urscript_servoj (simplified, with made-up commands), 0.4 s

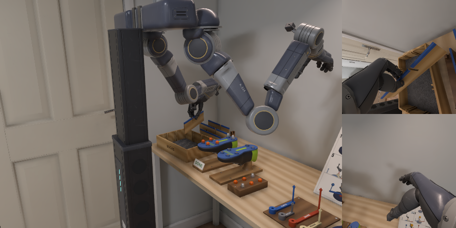R joints 50 44 -23 106 58 -90 18, 521 -266 514, 23 54 -81, 97 -7 23, 96, tips 15 -12 123, 21 106 124, 4 106 125, -13 107 122, -28 104 102. L joints 5 38 24 54 -49 -115 87, 400 396 192, -31 -24 -92, 61 -79 0, 0, tips 15 -38 125, 24 -53 125, 6 -54 126, -10 -43 56, -22 -42 50. Torso joints 762. Base. Camera -432 -1042 664, 41 87 -26, 90 -44 -4
right: servoj([0.8653, 0.7682, -0.3988, 1.8496, 1.0192, -1.5780, 0.3193])
right: rq_move(0)
right: set_thumb([0.015, -0.012, 0.123])
right: set_index([0.021, 0.106, 0.124])
right: set_middle([0.004, 0.106, 0.125])
right: set_ring([-0.013, 0.107, 0.122])
right: set_little([-0.028, 0.104, 0.102])
left: servoj([0.0953, 0.6563, 0.4199, 0.9465, -0.8551, -2.0140, 1.5244])
left: rq_move(254)
left: set_thumb([0.015, -0.038, 0.125])
left: set_index([0.024, -0.053, 0.125])
left: set_middle([0.006, -0.054, 0.126])
left: set_ring([-0.010, -0.043, 0.056])
left: set_little([-0.022, -0.042, 0.050])
set_torso([0.762])
set_base([0.000, 0.000, 0.0000])

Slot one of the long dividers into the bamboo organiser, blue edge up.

right: servoj([0.8655, 0.7670, -0.3987, 1.8498, 1.0193, -1.5777, 0.3185])
left: servoj([-0.0144, 0.7528, 1.0167, 0.9818, -1.1494, -2.0156, 1.6925])
left: rq_move(255)
left: set_thumb([0.016, -0.052, 0.120])
left: set_index([0.023, -0.046, 0.123])
left: set_middle([0.006, -0.047, 0.122])
left: set_little([-0.021, -0.042, 0.050])
set_base([0.000, 0.000, -0.0002])
